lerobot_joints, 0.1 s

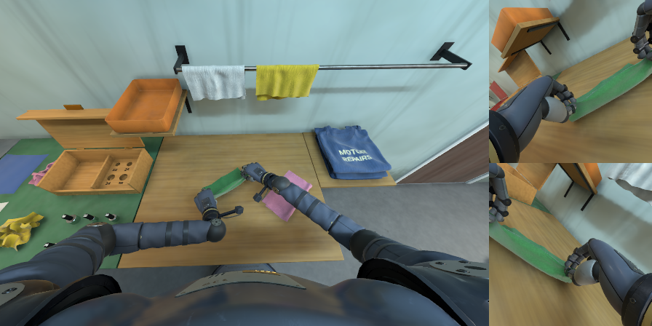R joints 17 24 -48 84 36 -16 -3, 535 -27 861, 30 33 -89, 71 55 44, 0, tips 16 43 122, 21 58 125, 4 58 125, -13 53 122, -27 55 109. L joints 31 30 -94 102 -30 -95 118, 434 137 861, 43 12 -89, -81 -39 -44, 0, tips 16 -44 122, 21 -58 125, 4 -56 124, -12 -53 122, -27 -55 109. Torso joints 853. Base. Head -3 54. Camera 123 -4 1554, 58 -3 -81, -5 -100 0
{"right_j1.pos": 17.0, "right_j2.pos": 23.9, "right_j3.pos": -47.6, "right_j4.pos": 83.7, "right_j5.pos": 35.8, "right_j6.pos": -16.1, "right_j7.pos": -2.8, "right_grip.pos": 0, "right_thumb_x.pos": 16.4, "right_thumb_y.pos": 43.4, "right_thumb_z.pos": 122.3, "right_index_x.pos": 20.8, "right_index_y.pos": 57.8, "right_index_z.pos": 125.1, "right_middle_x.pos": 4.5, "right_middle_y.pos": 57.5, "right_middle_z.pos": 124.9, "right_ring_x.pos": -12.5, "right_ring_y.pos": 52.5, "right_ring_z.pos": 121.8, "right_little_x.pos": -27.1, "right_little_y.pos": 54.7, "right_little_z.pos": 109.5, "left_j1.pos": 30.6, "left_j2.pos": 30.3, "left_j3.pos": -94.0, "left_j4.pos": 102.0, "left_j5.pos": -29.9, "left_j6.pos": -95.4, "left_j7.pos": 117.7, "left_grip.pos": 0, "left_thumb_x.pos": 16.0, "left_thumb_y.pos": -44.5, "left_thumb_z.pos": 121.7, "left_index_x.pos": 21.0, "left_index_y.pos": -58.0, "left_index_z.pos": 124.9, "left_middle_x.pos": 4.1, "left_middle_y.pos": -56.1, "left_middle_z.pos": 123.9, "left_ring_x.pos": -12.1, "left_ring_y.pos": -53.1, "left_ring_z.pos": 121.9, "left_little_x.pos": -27.4, "left_little_y.pos": -55.1, "left_little_z.pos": 108.9, "t1.pos": 852.6, "forward.pos": 0.0, "left.pos": 0.0, "turn_left.pos": 0.0, "pan.pos": -2.8, "tilt.pos": 54.5}

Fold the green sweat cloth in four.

{"right_j1.pos": 14.4, "right_j2.pos": 26.4, "right_j3.pos": -48.7, "right_j4.pos": 84.3, "right_j5.pos": 36.7, "right_j6.pos": -11.5, "right_j7.pos": -3.2, "right_grip.pos": 0, "right_thumb_x.pos": 16.5, "right_thumb_y.pos": 51.3, "right_thumb_z.pos": 118.8, "right_index_x.pos": 20.4, "right_index_y.pos": 49.7, "right_index_z.pos": 122.1, "right_middle_x.pos": 3.8, "right_middle_y.pos": 54.5, "right_middle_z.pos": 123.6, "right_ring_x.pos": -12.5, "right_ring_y.pos": 52.9, "right_ring_z.pos": 121.8, "right_little_x.pos": -27.0, "right_little_y.pos": 54.7, "right_little_z.pos": 109.5, "left_j1.pos": 27.9, "left_j2.pos": 27.8, "left_j3.pos": -95.2, "left_j4.pos": 99.8, "left_j5.pos": -32.9, "left_j6.pos": -97.1, "left_j7.pos": 118.9, "left_grip.pos": 1, "left_thumb_x.pos": 17.0, "left_thumb_y.pos": -51.2, "left_thumb_z.pos": 119.5, "left_index_x.pos": 20.5, "left_index_y.pos": -50.9, "left_index_z.pos": 122.4, "left_middle_x.pos": 4.3, "left_middle_y.pos": -54.7, "left_middle_z.pos": 123.4, "left_ring_x.pos": -12.1, "left_ring_y.pos": -53.5, "left_ring_z.pos": 122.0, "left_little_x.pos": -27.3, "left_little_y.pos": -55.5, "left_little_z.pos": 108.9, "t1.pos": 852.6, "forward.pos": -0.1, "left.pos": 0.0, "turn_left.pos": 0.0, "pan.pos": -2.7, "tilt.pos": 54.5}
